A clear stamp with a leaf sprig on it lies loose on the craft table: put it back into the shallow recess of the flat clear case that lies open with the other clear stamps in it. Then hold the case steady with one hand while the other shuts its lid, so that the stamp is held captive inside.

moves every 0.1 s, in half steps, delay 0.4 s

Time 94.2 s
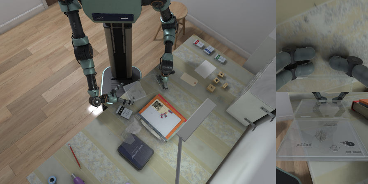C562 R494805404587528540544493410126t500415640i512584641m488584641e430734436 L558809426501600500540500408018t500518629i512483630m488483630e564738504

hold
Rt500501500
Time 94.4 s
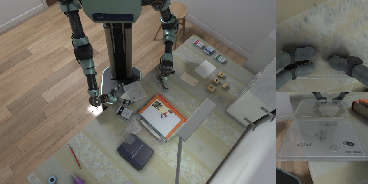C562 R495805404587528540544493410126t500421643i512586640m488579644e430734437 L558809426501600500540500408018t500518629i512483630m488483630e564738504

Rt500499500i500501500
Ri500502499
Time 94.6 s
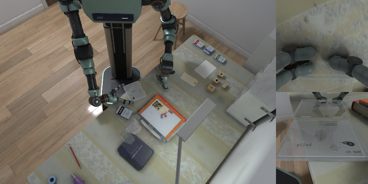C562 R494805404587528540544493410126t500423644i512587639m488576645e430734437 L558809426501600500540500408018t500518629i512483630m488483630e564738504

hold
Rt500499500i500503499
hold
